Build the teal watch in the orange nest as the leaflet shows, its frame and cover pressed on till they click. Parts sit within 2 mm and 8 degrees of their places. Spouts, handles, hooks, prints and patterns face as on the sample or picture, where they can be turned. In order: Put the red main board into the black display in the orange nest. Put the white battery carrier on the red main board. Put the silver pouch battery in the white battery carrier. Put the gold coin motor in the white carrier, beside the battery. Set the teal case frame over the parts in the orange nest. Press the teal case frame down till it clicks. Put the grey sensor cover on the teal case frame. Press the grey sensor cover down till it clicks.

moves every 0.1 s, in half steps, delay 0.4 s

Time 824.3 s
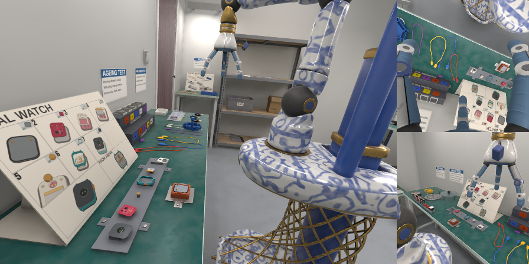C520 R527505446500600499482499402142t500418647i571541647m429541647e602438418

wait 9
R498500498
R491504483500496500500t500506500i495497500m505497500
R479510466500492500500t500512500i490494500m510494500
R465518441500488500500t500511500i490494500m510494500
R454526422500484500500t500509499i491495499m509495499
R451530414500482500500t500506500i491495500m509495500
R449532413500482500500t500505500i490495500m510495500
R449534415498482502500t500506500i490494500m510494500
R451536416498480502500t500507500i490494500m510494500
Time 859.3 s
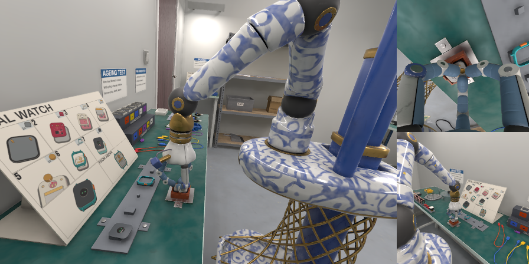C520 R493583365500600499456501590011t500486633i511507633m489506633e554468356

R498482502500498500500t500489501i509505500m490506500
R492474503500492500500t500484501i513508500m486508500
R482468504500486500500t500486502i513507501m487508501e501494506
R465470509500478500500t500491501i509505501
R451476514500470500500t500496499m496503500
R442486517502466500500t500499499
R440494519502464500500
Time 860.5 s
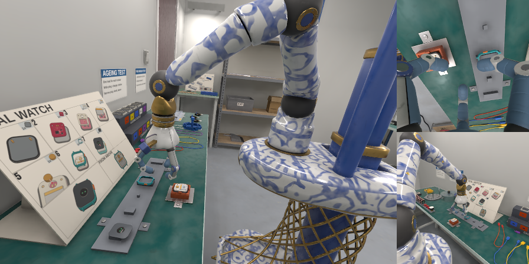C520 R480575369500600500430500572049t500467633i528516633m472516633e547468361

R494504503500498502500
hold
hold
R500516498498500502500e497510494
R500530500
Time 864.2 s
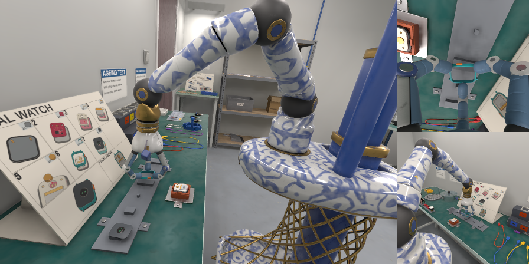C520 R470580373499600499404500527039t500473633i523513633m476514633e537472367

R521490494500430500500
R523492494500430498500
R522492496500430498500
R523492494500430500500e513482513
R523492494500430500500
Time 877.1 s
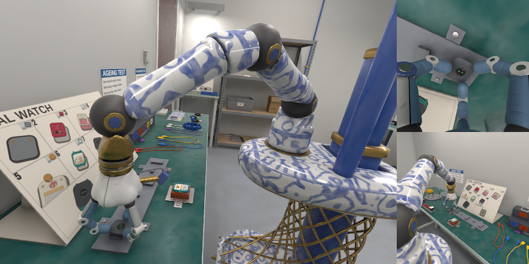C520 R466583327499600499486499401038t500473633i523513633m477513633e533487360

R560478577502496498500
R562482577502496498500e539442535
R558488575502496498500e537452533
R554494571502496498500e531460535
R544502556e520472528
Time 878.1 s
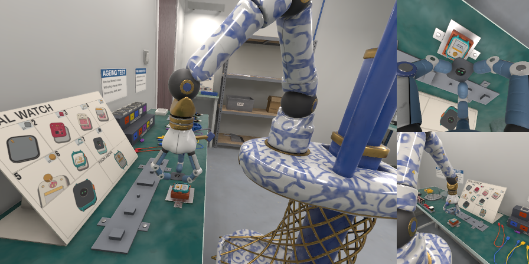C520 R494572362499600500492500400038t500473633i523513633m477513633e551454378

R502520500500500502500
R502536500498500504500
R502536500
R500524500
R500516500
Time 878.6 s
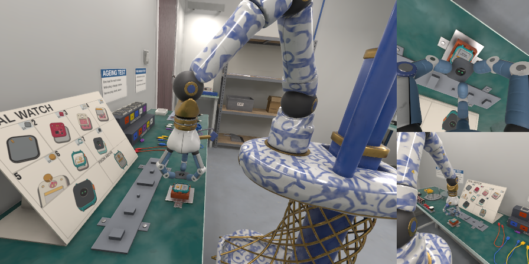C520 R496573364499600501493500400038t500473633i523513633m477513633e551454378

R500512500
R500510500
R500508500
hold
hold
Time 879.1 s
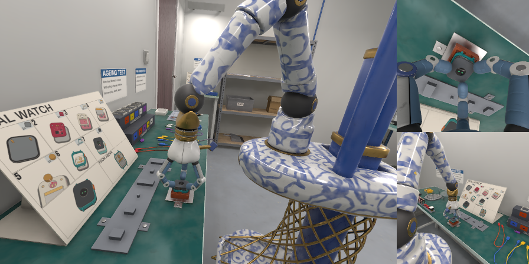C520 R496581364498600500493499400038t500473633i523513633m477513633e548457377

Rt500503499i496498498m504498498
Rt500501500i499499500m501499500
Rt500499500i501500500m499500500
Rt500498500i501501500m499501500
Rt500497500i502501500m498502500
Ri503502500m497502500
hold
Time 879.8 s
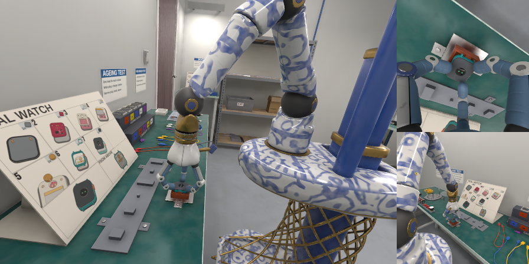C520 R496583364498600500493499400038t500473633i523513633m477513633e547458376

Ri502501500
hold
hold
R500492502t500504500i495497500m505497500
R500486502t500509500i490494500m510494500
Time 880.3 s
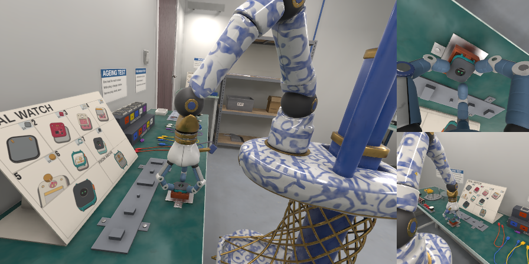C520 R496583364498600500493499400044t500470633i526515633m474515633e547458376

R502490502t500512500i490494500m510494500
R502496504500500498500t500502499i498499498m502499498
R500502504500500496500t500502499i498499498m503499498
R500506504t500501500i498499500m502499500
hold
Rt500499501i501500501m499500501
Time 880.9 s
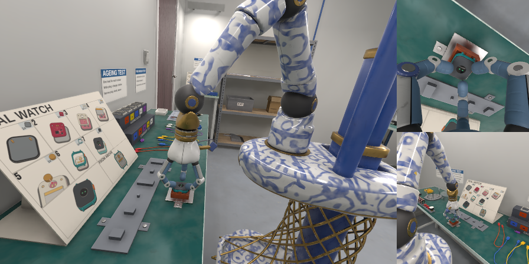C520 R496581364498600499493499400028t500478633i519511633m481511633e548457377

R500500500t500502499i497498499m503498499
Rt500502500i499500500m501499500
Rt500501500i499500500m501500500
R500508500t500498500i502501500m498501500
R500516500t500496500i504502500m496502500
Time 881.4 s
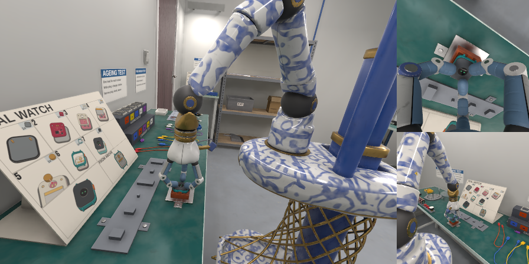C520 R496582365499600500493500400024t500479633i517509632m483510632e547457377

R500518502500500498500i505503501m495503501
R500524502t500496502
R500526502t500495503i506503503m494503503
R502528500i506504505m493503505
R502528500t500494506i507504506m493504506
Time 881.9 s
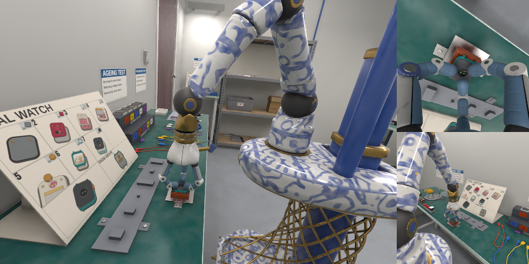C520 R496583365499600500493499400022t500480630i516509630m484509630e546458377

R500524500t500493506i508505507m492505507
R500514500t500492507i509505508m491505508
R500502500t500492508i510506509m490506509
R502494500t500492507i510506508m489506508
R502490502t500493506i509506506
Rt500502499m492504504
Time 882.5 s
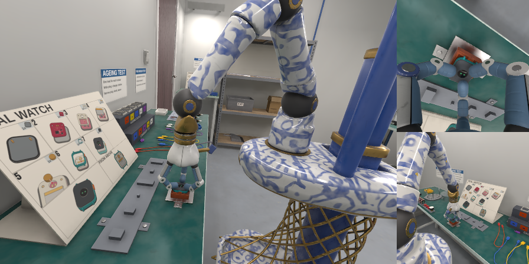C520 R496584365500600499493499400023t500480629i516509628m484510628e545459377

R500498500t500505497i500500499m499500501
Rt500505496i495497496m505497497
Ri494496496m506496496
hold
R500496500t500497500i501500499m500500498
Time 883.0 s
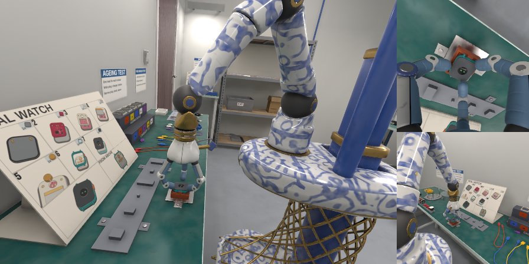C520 R496582365500600500493500400044t500472637i527516637m473515637e546457378

R500480500t500491500i507504500m494504500
R500458500t500488505i511507507m489507507
R504434500t500484512i513508512m487508512e539470511
R510418499t500487512
R516414497i507504507m493504507
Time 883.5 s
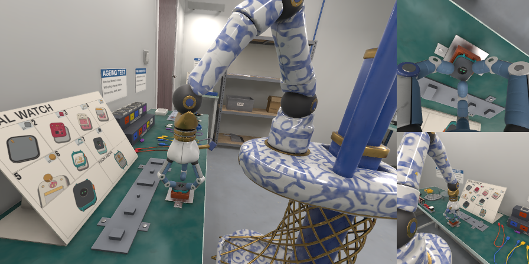C520 R496581365500600500493500400033t500476633i522512633m478512633e547457378

R518420498t500496503
R516434497
R512454499t500501500
R506478500t500501500
Rt500500501
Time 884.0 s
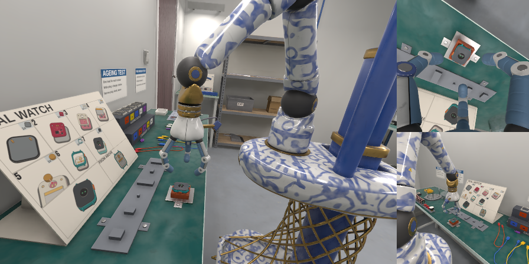C520 R498563365500600499493499400070t500456646i537522645m463521645e557449383

R500500500t500499500
hold
hold
hold
hold
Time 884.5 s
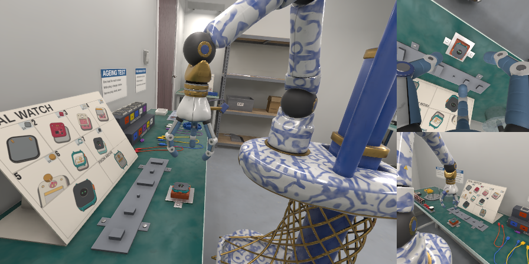C520 R501553365500600500493500400074t500456647i539523647m461522647e564445387

hold
hold
hold
hold
hold
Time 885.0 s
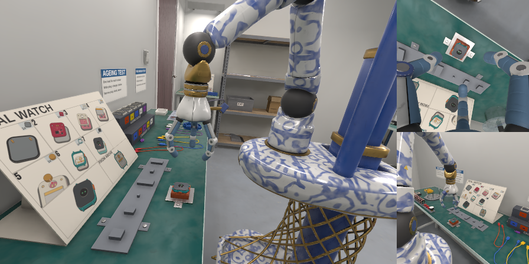C520 R501553365500600500493500400074t500455647i539523647m461522647e564445387

hold
hold
hold
hold
hold
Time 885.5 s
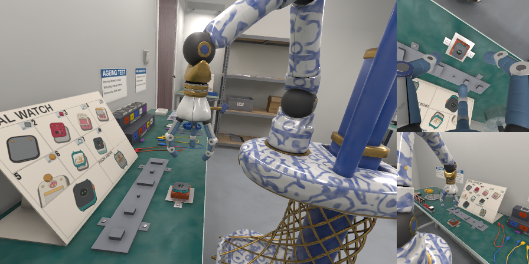C520 R501553365500600500493500400074t500455647i539523647m461522647e564445387

done
